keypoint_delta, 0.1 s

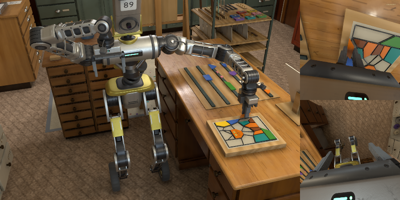R -203 579 1151, 0 100 0, -98 0 -22, 110. L 436 872 1201, 1 100 0, 18 0 -98, 19. Base. Camera 931, -3 54 84, 100 5 0

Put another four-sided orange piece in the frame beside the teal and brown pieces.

R500500500 L496504488500500505502500496 B500500500
